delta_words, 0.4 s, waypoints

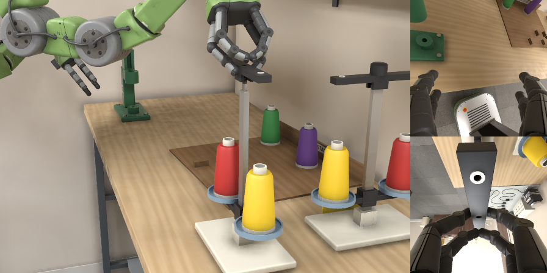R 67 160 894, 18 76 -62, 96 0 28, 17, tips 18 -16 146, 18 18 146, -18 6 142, -18 -6 142. L -365 370 1663, 62 76 -20, 13 -35 -93, 126, tips 18 74 147, 18 -74 147, -18 -74 147, -18 74 147. Base. Camera 516, 0 31 95, 100 1 0

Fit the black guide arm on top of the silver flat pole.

R down 9 close 15t500513495i500481493m500493497r500506498 L right 0 tipaway 0 B500500500
